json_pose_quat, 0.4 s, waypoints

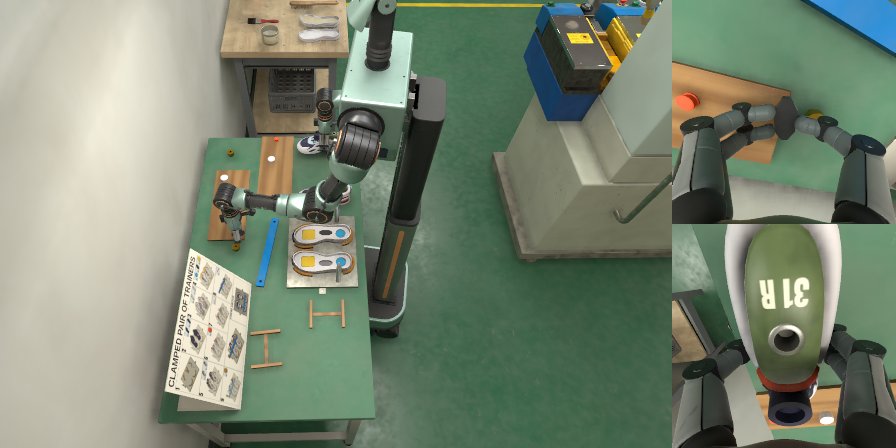R 246 -294 908, 0 0 -100, -9 100 0, 55, tips 0 -37 145, 12 35 146, -12 36 146. L 490 208 901, 0 -1 -100, -39 92 0, 19, tips 0 19 129, 12 -16 130, -12 -16 130. Base. Camera 23 1017 2323, 7 -54 -84, -99 -15 2
{"right": {"position": [0.246, -0.294, 0.908], "rotation": [0.001, 0.046, -0.999, -0.001], "gripper": 0.055, "thumb": [0.000, -0.037, 0.145], "index": [0.012, 0.035, 0.146], "middle": [-0.012, 0.036, 0.146]}, "left": {"position": [0.490, 0.208, 0.901], "rotation": [0.002, 0.196, -0.981, 0.003], "gripper": 0.019, "thumb": [0.000, 0.019, 0.129], "index": [0.012, -0.016, 0.130], "middle": [-0.012, -0.016, 0.130]}, "base": [0.000, 0.000, 0.000]}

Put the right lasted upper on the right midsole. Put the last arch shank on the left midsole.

{"right": {"position": [0.246, -0.294, 0.922], "gripper": 0.040, "thumb": [0.000, -0.012, 0.139], "index": [0.012, 0.016, 0.142], "middle": [-0.012, 0.016, 0.143]}, "left": {"position": [0.332, 0.237, 0.928], "rotation": [0.002, 0.150, -0.989, 0.002], "gripper": 0.004, "thumb": [0.000, 0.018, 0.128], "index": [0.012, -0.014, 0.130], "middle": [-0.012, -0.014, 0.130]}}
